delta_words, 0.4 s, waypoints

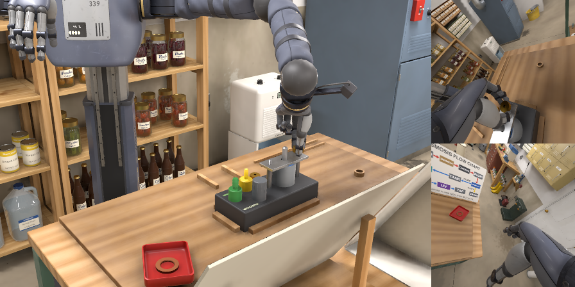R -340 221 991, 0 100 0, 4 0 -100, 96, tips 15 -12 123, 21 106 124, 4 106 125, -13 107 122, -28 104 102. L 194 465 1053, 0 100 0, -13 0 -99, 20, tips 15 -28 125, 24 -64 126, 6 -64 126, -10 -40 66, -22 -39 60. Base. Camera 1445, 0 40 92, 100 0 0

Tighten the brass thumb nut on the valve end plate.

R right 0t500500500 L right 1 down 1 away 1 cw 31 close 18t501482494i498511496m500509496r500500497l501500497 B500500500
